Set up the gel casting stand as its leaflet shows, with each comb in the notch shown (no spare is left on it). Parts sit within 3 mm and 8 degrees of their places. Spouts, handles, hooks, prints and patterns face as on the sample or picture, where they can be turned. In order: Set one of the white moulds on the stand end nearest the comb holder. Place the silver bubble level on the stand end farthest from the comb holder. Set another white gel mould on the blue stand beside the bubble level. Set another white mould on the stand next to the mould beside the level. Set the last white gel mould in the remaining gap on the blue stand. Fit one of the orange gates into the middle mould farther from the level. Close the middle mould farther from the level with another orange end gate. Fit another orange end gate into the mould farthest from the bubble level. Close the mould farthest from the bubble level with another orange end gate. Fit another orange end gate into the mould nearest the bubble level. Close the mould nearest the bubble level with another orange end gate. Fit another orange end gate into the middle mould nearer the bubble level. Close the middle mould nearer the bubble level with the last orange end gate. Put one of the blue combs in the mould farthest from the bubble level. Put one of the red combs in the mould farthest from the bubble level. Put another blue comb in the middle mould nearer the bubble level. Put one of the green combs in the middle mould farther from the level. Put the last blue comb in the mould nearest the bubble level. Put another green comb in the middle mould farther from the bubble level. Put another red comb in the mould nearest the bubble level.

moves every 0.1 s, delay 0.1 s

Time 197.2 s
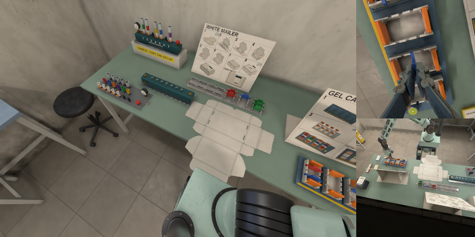C559 R690655257500600500553500585005e620542226

R500509500
R500509500
R500508500
R500505500
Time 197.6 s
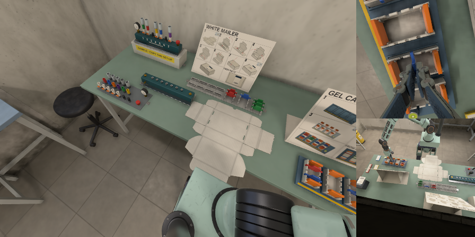C559 R690659257500600500553500585005e621544226

hold
hold
R500500500500500500500
hold
hold
